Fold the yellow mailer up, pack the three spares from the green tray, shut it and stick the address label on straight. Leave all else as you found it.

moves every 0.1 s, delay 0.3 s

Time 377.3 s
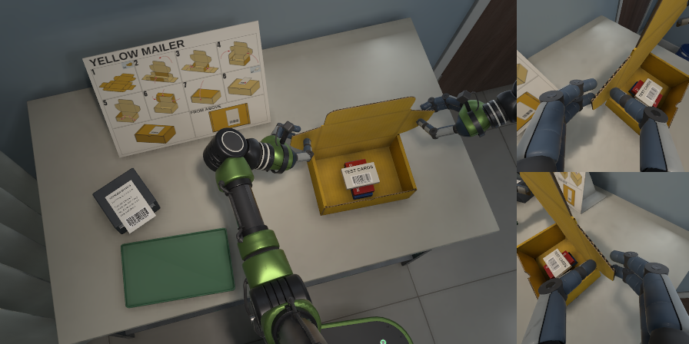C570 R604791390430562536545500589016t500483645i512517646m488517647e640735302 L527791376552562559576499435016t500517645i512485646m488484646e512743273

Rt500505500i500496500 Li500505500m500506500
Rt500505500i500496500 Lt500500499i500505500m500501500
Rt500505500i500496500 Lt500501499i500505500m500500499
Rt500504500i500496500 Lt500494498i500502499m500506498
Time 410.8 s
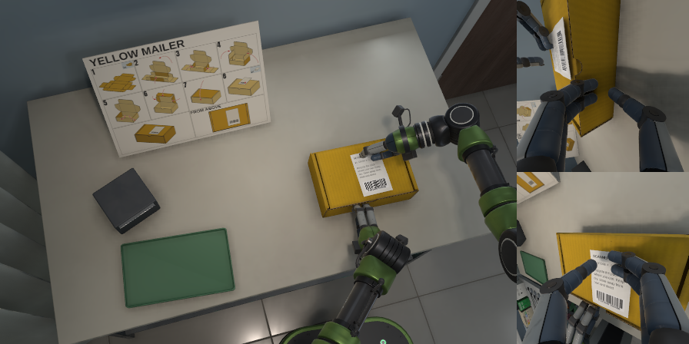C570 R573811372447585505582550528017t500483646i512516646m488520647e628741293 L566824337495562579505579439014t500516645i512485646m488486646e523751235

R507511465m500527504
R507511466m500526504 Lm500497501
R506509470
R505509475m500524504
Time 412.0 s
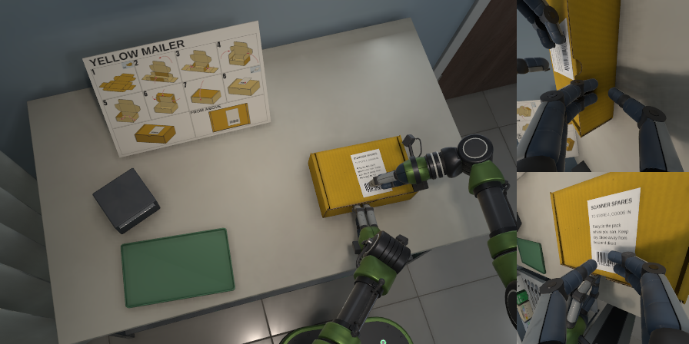C570 R577810354448585505582549528020t500483646i512516646m488525649e631748274 L566824337495562579505579439014t500516645i512485646m488485646e523751235

Rm500507501
Rm500505501
Rm500503500
R500501499m500501500
R497496504500501500500m500499499 Lm500495501
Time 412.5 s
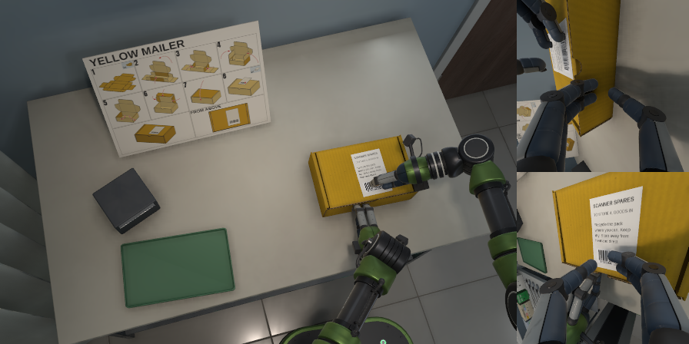C570 R577810354447585505582549527021t500483646i512516646m488527650e631748273 L566824337495562579505579439015t500516645i512485646m488484647e523751235

R492491512500502500500m500496499
R484489525m500493498 Lm500496501
R478491536m500491497 Lm500498501
R474497544
R473502547 Lm500500501
R476508540 Lm500501500
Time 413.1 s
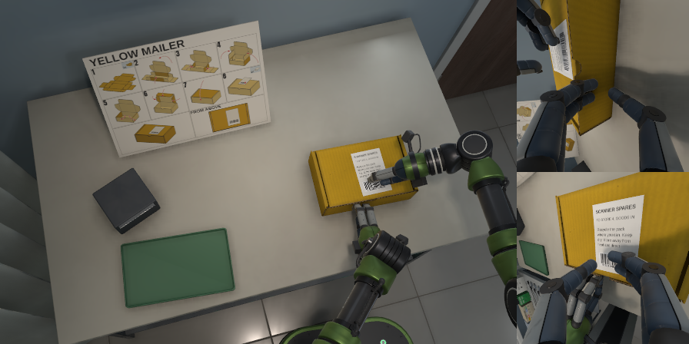C570 R574807359448585506583549526019t500483646i512516646m488522649e629747279 L566824337495562579505579439016t500516645i512485646m488481647e523751235

R482512530m500499500
R489513516 L500500499m500501499
R495511505 Lm500501499
R500507496 Lm500501499
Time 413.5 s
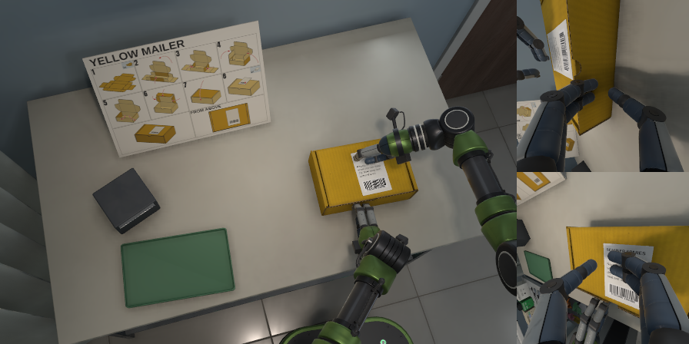C570 R567809373447585505583550526016t500483646i512516646m488517647e625738297 L566824337495562579505579439016t500516645i512485646m488482648e523751235

R503505489 Lm500501499
R504504482
R505503476m500505502
R506502472
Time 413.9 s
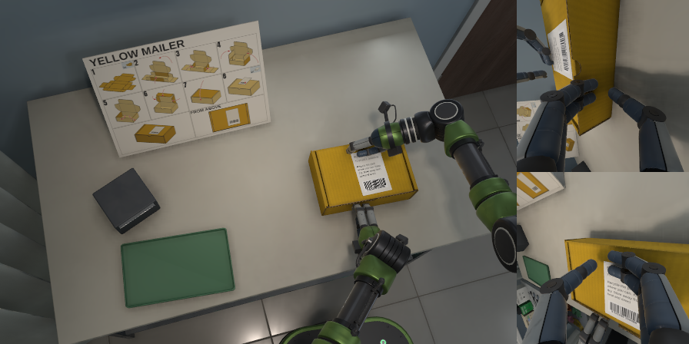C570 R565812376447585506583550526014t500483646i512516646m488513645e624736300 L566824337495562579505579439015t500516645i512485646m488483647e523751235

R507502469m500508503
R507502468
R507502468m500509503
R507503468m500510503
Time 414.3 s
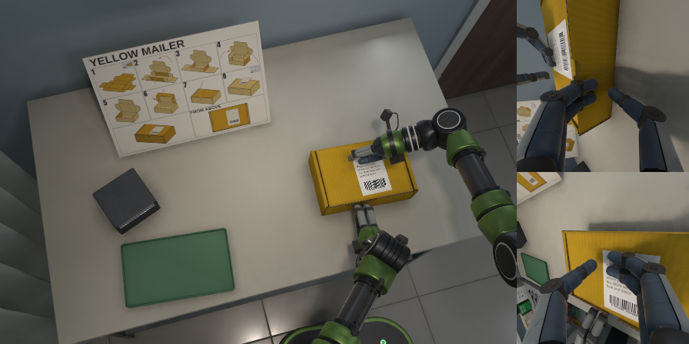C570 R566812370448585506583549526013t500483646i512516646m488512645e626742291 L566824337495562579505579439015t500516645i512485646m488484646e523751235

R507503469m500510503
R506503472499500500500m500511503
R505503476
R504502482m500511503
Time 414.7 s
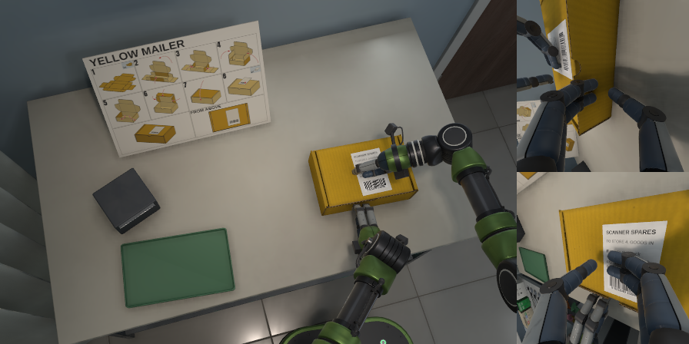C570 R568812361448585506583549526014t500483646i512516646m488513646e628746280 L566824337495562579505579439015t500516645i512485646m488484646e523751235

R503500487m500511504 L500498497
R502493492m500512504 L500492483
R501484496 L498484468
R503468498 L488473463
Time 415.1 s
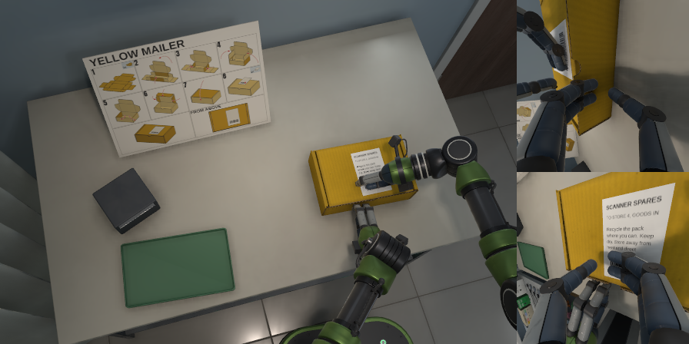C570 R569812354448585506583549526015t500483646i512516646m488514646e629748274 L566824337495562579505579439015t500516645i512485646m488484646e523751235

R508454500m500504501 L476464469
R521452503m500494498 L465458478
R535459506m500492497 L460457485
R548470510 L458456489
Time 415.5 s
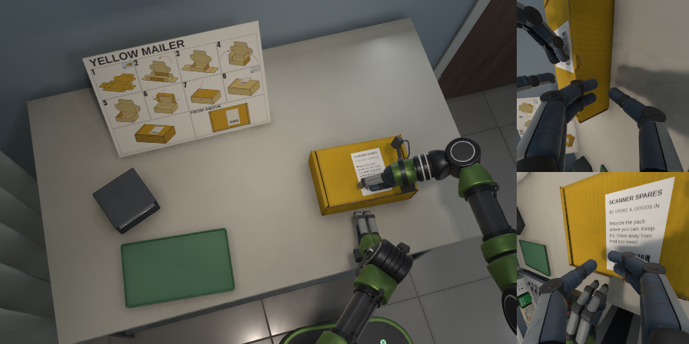C570 R570806353448585505583549526020t500483646i512516646m488525650e629749271 L565819329495562578505579438015t500516645i512485646m488484646e516750226

R555478513m500496499 L460458491
R559483514 L471469493
R557486513
R542490508
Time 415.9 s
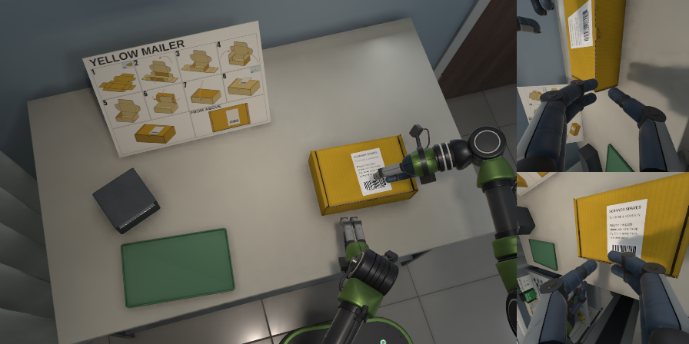C570 R581794355448585506583550526016t500483646i512516646m488518647e632749271 L552805324495562578505579438015t500516645i512485646m488484646e513748215

hold
hold
R502499500
hold
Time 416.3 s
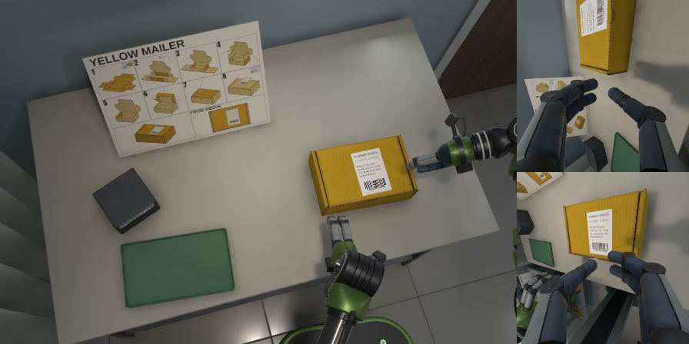C570 R598789359447585506583550526016t500483646i512516646m488516647e635748274 L546799323495562578505579438015t500516645i512485646m488484646e513747211

hold
hold
hold
hold
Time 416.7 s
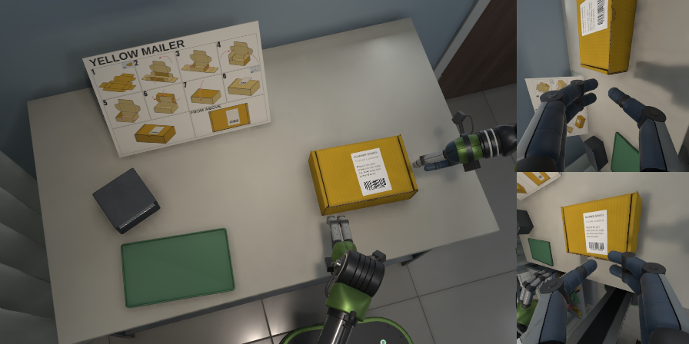C570 R599789359448585505583550526016t500483646i512516646m488516647e635748275 L546799323495562579505579439015t500516645i512485646m488484646e512747211

L500499499
hold
hold
hold
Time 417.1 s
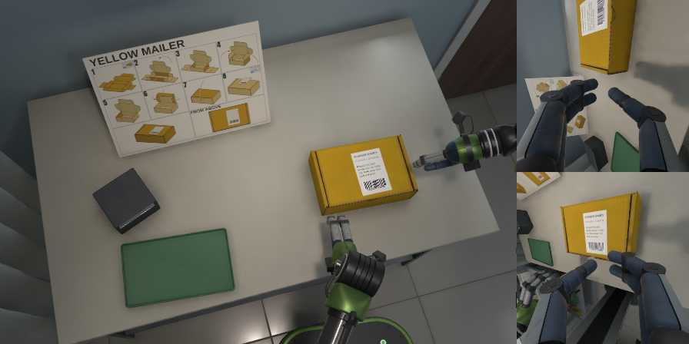C570 R599789359448585505583550526016t500483646i512516646m488516647e635748275 L546799323495562579505579439015t500516645i512485646m488484646e512747211

hold
hold
hold
hold
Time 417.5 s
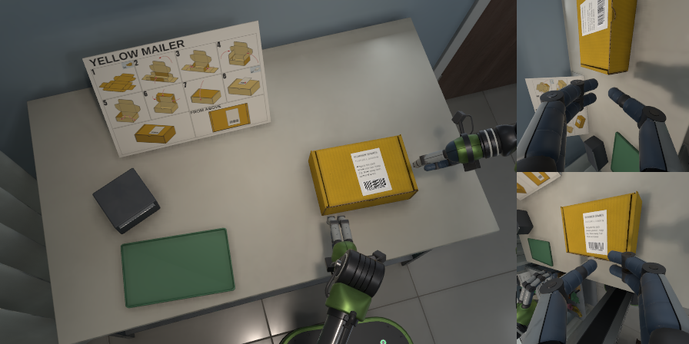C570 R599789359448585505583550526016t500483646i512516646m488516647e635748275 L546799323495562579505579439015t500516645i512485646m488484646e512747211

done
